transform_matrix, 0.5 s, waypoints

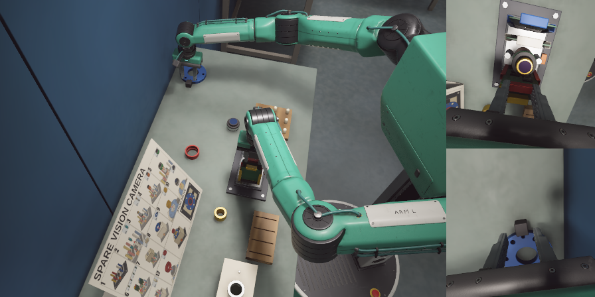R 607 -676 58, 0 1 -100, 92 -40 0, 42. L 467 -185 138, -2 -2 -100, -91 41 1, 35. Base. Camera 724 383 1115, -14 -54 -83, -98 21 3
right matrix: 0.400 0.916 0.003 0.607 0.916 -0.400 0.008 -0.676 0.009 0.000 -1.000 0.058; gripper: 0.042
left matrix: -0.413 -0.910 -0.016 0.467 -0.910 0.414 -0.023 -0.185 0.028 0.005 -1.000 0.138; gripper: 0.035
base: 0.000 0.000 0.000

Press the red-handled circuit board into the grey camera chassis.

right matrix: 0.386 0.922 0.010 0.606 0.922 -0.387 0.010 -0.676 0.013 0.005 -1.000 0.059
left matrix: -0.413 -0.911 -0.007 0.467 -0.910 0.413 -0.035 -0.185 0.034 -0.008 -0.999 0.124; gripper: 0.001
